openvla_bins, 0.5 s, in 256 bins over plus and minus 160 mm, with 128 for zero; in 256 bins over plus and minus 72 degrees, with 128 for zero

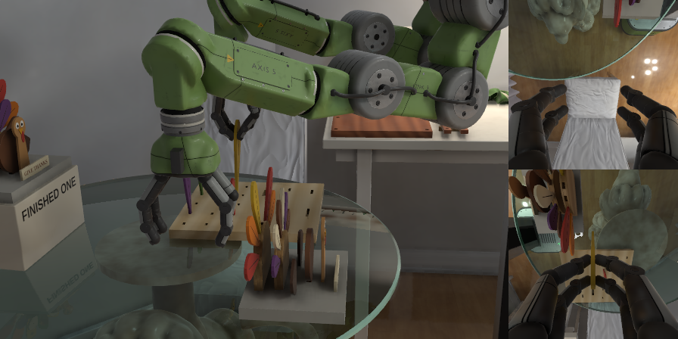R -35 -79 1398, 4 93 36, -99 -1 15, 0, tips 18 -8 146, 18 8 146, -18 7 146, -18 -9 146. L -91 88 968, 3 94 33, 99 2 -15, 79, tips 18 48 147, 18 -47 147, -18 -47 147, -18 47 147. Base. Camera 651, -3 -95 -32

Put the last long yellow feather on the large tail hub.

167 144 83 119 127 130 1 128 128 128 128 128 128 128 128 128 128 128 128 128 128 128 128 128 128 161 128 128 128 128 128 128 128 128 128 128 128 128 128 128 128
